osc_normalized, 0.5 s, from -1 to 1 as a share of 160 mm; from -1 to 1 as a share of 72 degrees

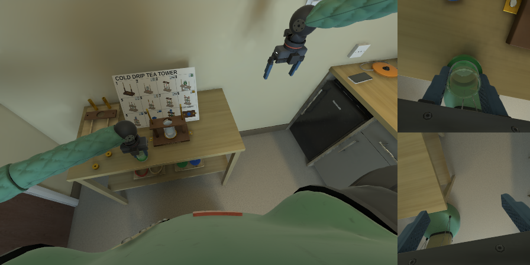R 662 -476 339, 0 0 -100, 0 -100 0, 110. L 545 198 49, 0 0 -100, 0 -100 0, 43. Base. Camera 131 -15 807, 54 -11 -84, -19 -98 0

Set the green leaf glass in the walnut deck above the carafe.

[0.000, 0.000, 0.000, 0.000, 0.000, 0.000, -1.00, -0.003, -0.043, 0.488, 0.000, 0.000, 0.000, 0.39, 0.000, 0.000, 0.000]
